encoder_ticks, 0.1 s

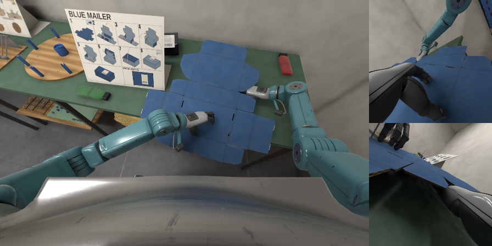R joints 35 24 1 52 79 -75 -88, 548 -288 778, 18 31 -93, 45 82 36, 28, tips 55 104 74, 26 141 101, 4 153 102. L joints 31 21 -63 107 30 -42 10, 375 -81 819, 6 -34 -94, -51 80 -32, 75, tips 16 -2 124, 21 -91 126, 5 -93 125. Torso joints 313. Base. Head 0 63. Camera 129 1 1348, 45 0 -89, 0 -100 0
2448,2316,2060,2643,2942,1199,1042,28,55,104,74,26,141,101,4,153,102,2400,2282,1331,3260,2385,1566,2160,75,16,-2,124,21,-91,126,5,-93,125,313,0,0,2048,2048,2765

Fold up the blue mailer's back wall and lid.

2479,2299,2060,2583,2959,1189,994,28,55,104,74,27,143,97,4,153,102,2426,2228,1329,3247,2347,1425,2203,76,15,-2,124,21,-91,126,4,-94,125,312,0,0,2048,2048,2764
